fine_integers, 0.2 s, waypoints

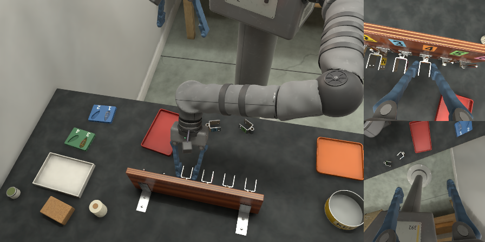R 327 -94 1162, 0 0 -100, 21 -98 0, 124. L 614 100 906, 46 18 -87, 37 -93 0, 29. Camera 857 361 1762, -38 -38 -85, -58 81 -10
32697,-9413,116157,-31220,-3351,10,12400,61416,10030,90606,-28961,-5620,-7661,2859

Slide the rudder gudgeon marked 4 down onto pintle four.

32691,-9422,116157,-31220,-3352,8,12400,61319,10021,90503,-28915,-5547,-7823,4569
